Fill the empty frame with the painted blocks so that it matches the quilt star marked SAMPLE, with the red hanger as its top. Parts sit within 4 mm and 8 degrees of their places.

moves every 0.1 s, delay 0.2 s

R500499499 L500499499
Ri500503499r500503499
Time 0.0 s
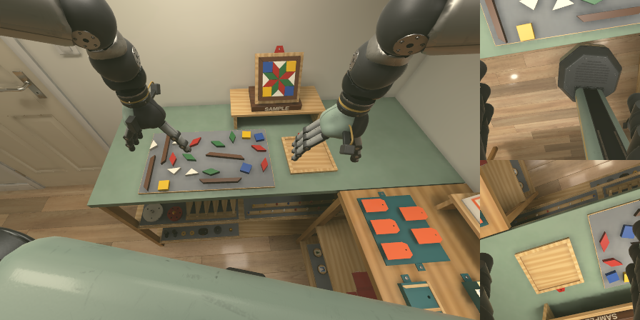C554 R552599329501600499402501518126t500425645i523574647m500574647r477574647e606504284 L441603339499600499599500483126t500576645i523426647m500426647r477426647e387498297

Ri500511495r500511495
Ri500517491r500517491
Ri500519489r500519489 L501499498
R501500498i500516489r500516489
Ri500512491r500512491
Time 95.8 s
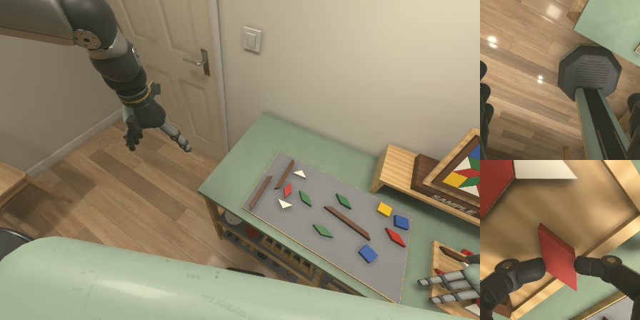C554 R658676264492600505405494469023t500478629i523603629m500519631r477603629e641550214 L441602339499600499599501483126t500576645i523426647m500426647r477426647e387498298

R499498499t500503499i500494505m500495499r500493506
R499495499i500494505m500495499r500493505
R499493499500499499500i500494505r500494505
R501495498499494499500t500504499i500493505m500495498r500494504
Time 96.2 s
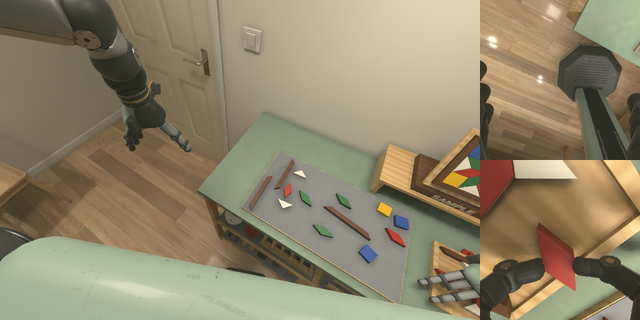C554 R658677264492600505405494469023t500478628i523599632m500518630r477599632e641550214 L441602339499600499599501483126t500576645i523426647m500426647r477426647e387498298

R503497496499486499500i500495503r500494504
R507499493498476499500
R509499491497468499500i500497502m500494498r500496502
R510499491496465498500i500495503r500496502
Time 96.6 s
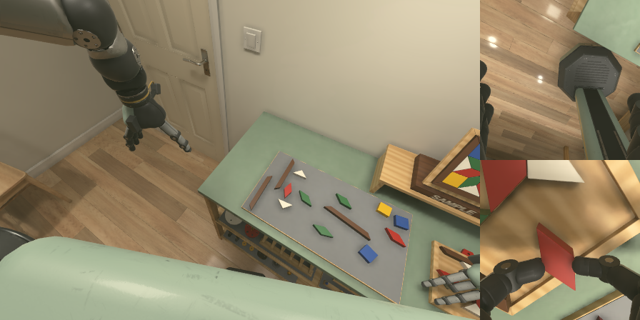C554 R659675264493600503409494460023t500478629i523590639m500518630r477590639e641549214 L441602339499600499599501483126t500576645i523426647m500426647r477426647e387498298

R509499492497469498500
R506499494498478499500i500498501r500496502
R503499496499487499500i500498501
R501498498
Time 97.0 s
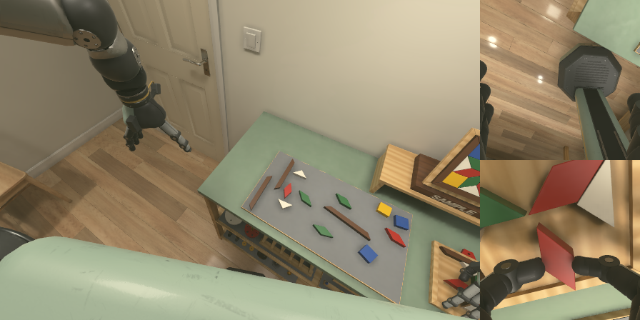C554 R663675260494600495437493423022t500478629i523586642m500518631r477586641e641551216 L441602339499600499599501483126t500576645i523426647m500426647r477426647e387498298

hold
hold
Ri500498501
R499500500500499500500
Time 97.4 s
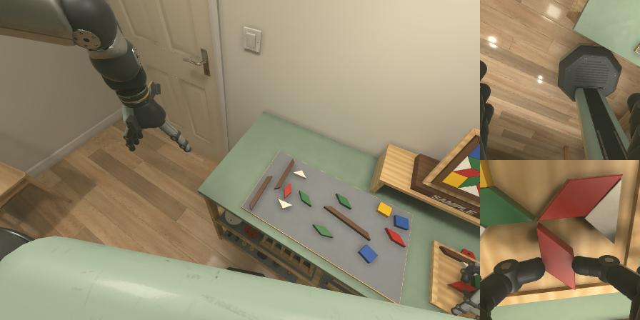C554 R664675259496600494446493416022t500478629i523584642m500518631r477583643e641551216 L441602339499600499599501483126t500576645i523426647m500426647r477426647e387498298

R500501500
R500502500501498500500
R500502499
hold
R499500499
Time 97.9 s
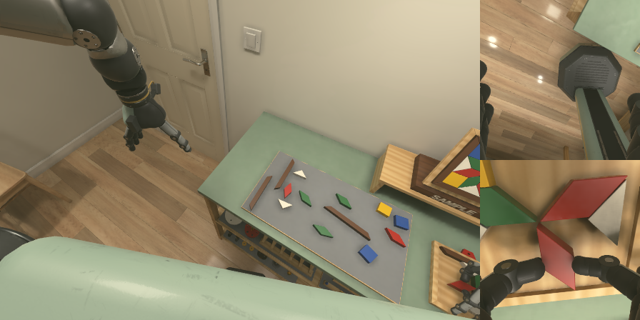C554 R665675260496600494448493415022t500478629i523583643m500518631r477583643e641552217 L441602339499600499599501483126t500576645i523426647m500426647r477426647e387498298

hold
hold
hold
R499499499t500502499m500497499
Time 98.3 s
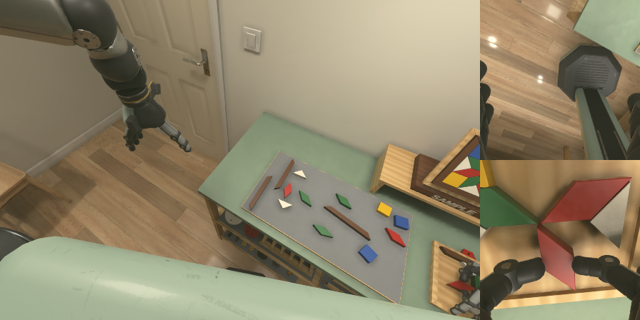C554 R665676259496600495448493415022t500478629i523583643m500518631r477583643e641552217 L441602339499600499599501483126t500576645i523426647m500426647r477426647e387498298

Rt500501500m500499500
Rt500499500m500501500
R499499499
Rt500498500m500502500
Rt500496500i500509495m500505500r500509495
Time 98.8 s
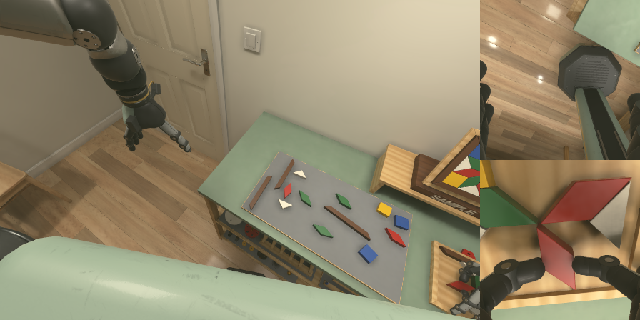C554 R665676259496600495448493415023t500478629i523583643m500518631r477583643e641552217 L441602339499600499599501483126t500576645i523426647m500426647r477426647e387498298

R499494499i500513491m500506500r500513492
R498489499i500513491r500514490
R495486502500497500500i500512491r500511492
R489485506500493500500r500508494
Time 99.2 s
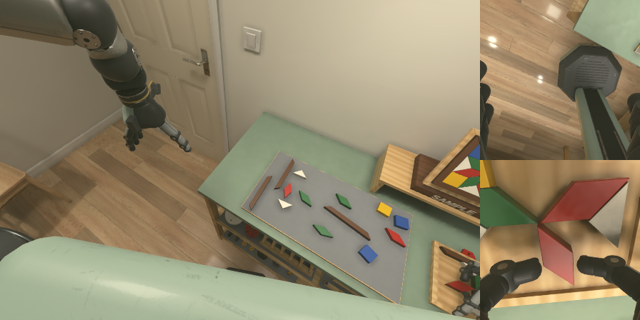C554 R665675259496600495448493415031t500475629i523591638m500523631r477592637e641551216 L441602339499600499599501483126t500576645i523426647m500426647r477426647e387498298

R480486513501486500500i500505496
R471488519501479500500r500502498
R463492524500476499500
R457494529501475499500i500501499
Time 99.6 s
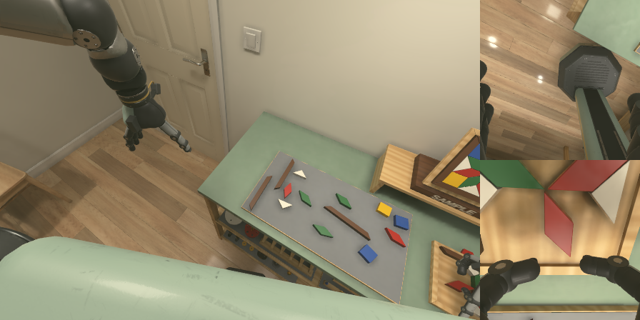C554 R659669264496600495462494408034t500473629i523601630m500525631r477602630e641549215 L441602339499600499599501483126t500576645i523426647m500426647r477426647e387498298

R454497530501475500500r500503498
R454499530500475500500
R454500531501474500500r500502498
R454500531501475500500
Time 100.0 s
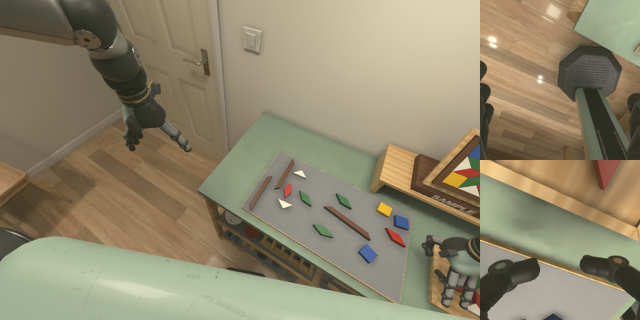C554 R641668276499600495499495400034t500473629i523602629m500525631r477601630e641552219 L441602339499600499599501483126t500576645i523426647m500426647r477426647e387498298

R454499530501475500500e499517533
R454499530501475500500
R455499531501475500500
R454501529500475501500
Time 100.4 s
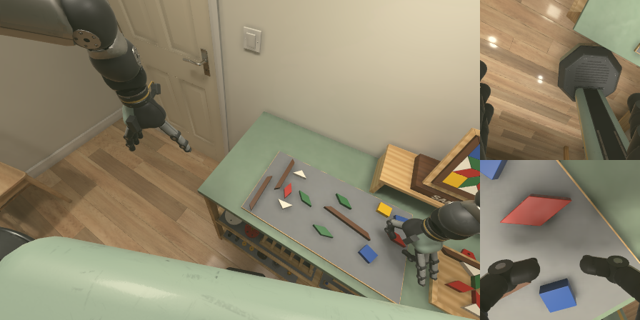C554 R622668289501600496536496407034t500473629i523602629m500525631r477603629e642559230 L441602339499600499599501483126t500576645i523426647m500426647r477426647e387498298

R454500530500475501500
R454500531501475500500
R455500531501475500500e484514546
R455500529501475501500e482505548
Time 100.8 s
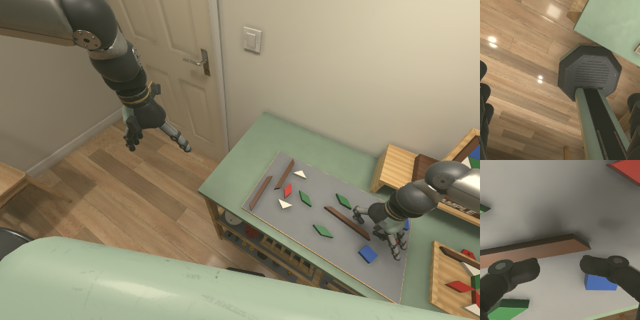C554 R605668301501600497565497424034t500473629i523602629m500525631r477603629e639567246 L441603339499600499599501483126t500576645i523426647m500426647r477426647e387498298

R454499530501474501500e479497551
R454499530501475501500e475495551
R455499530501475500500e471495550
R456500529501475500500e469498545
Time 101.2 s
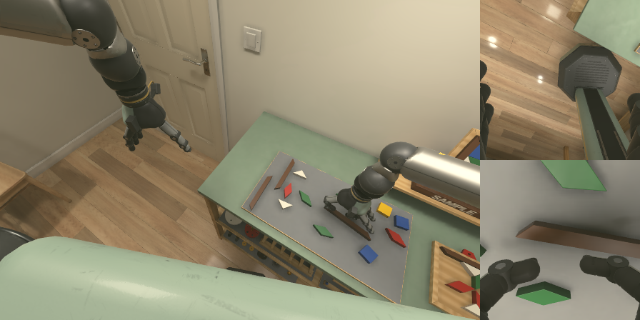C554 R586668315501600499589498454034t500473629i523602629m500525631r477603629e631570267 L441602339499600499599501483126t500576645i523426647m500426647r477426647e387498297

R461500526500475501500
R469500520500477501500
R478499514501483501500
R487499508501490501500
